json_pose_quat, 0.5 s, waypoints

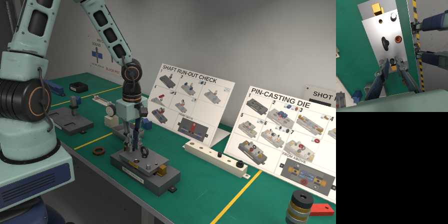R 356 -8 89, 0 0 -100, -99 -12 0, 22. Base. Camera -105 -682 601, 62 66 -42, 75 -67 5
{"arm": {"position": [0.356, -0.008, 0.089], "rotation": [0.002, -0.748, 0.664, -0.001], "gripper": 0.022}, "base": [0.000, 0.000, 0.000]}

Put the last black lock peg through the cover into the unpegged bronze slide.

{"arm": {"position": [0.371, -0.018, 0.145]}}
